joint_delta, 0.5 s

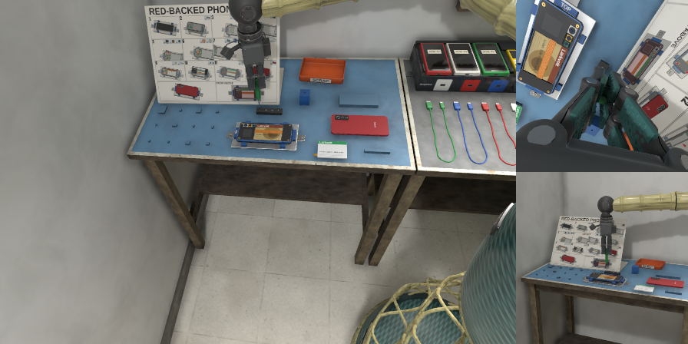R joints 92 30 85 81 93 87 0, 871 -102 945, 0 0 -100, 77 -64 0, 6. Torso joints 636. Base. Camera 271 425 1585, 46 -37 -81, -72 -69 -9

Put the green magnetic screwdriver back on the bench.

R540540490562521526878494 T493 B500500500
